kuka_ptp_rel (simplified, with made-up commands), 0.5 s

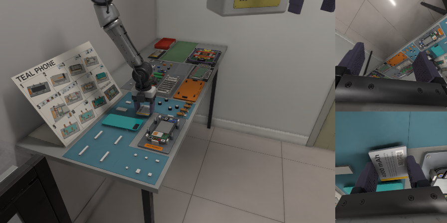R joints 24 87 -101 114 28 -30 95, 125 -488 832, 0 0 -100, 48 88 0, 57. L joints 99 8 -82 96 100 -99 90, 444 -66 1290, 0 0 -100, 0 -100 0, 94. Torso joints 491. Base. Camera 1007 -599 1413, -80 20 -56, 24 97 0

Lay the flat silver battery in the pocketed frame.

R: PTP_REL {A1 6.02, A2 -1.09, A3 7.08, A4 4.40, A5 14.97, A6 -11.36, A7 -7.74}
R: GRIP(52.5)
